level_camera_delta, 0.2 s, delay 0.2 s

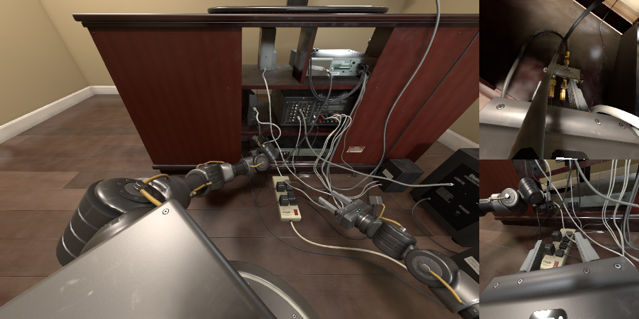R 344 519 368, -43 24 87, 90 0 44, 60. L 92 596 742, -21 60 77, 93 -12 34, 35. Head 45 41. Camera 616, 0 66 75, 100 0 0

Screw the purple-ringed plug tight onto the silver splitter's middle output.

R500500500500500500500 L498495499499500501503 E501500
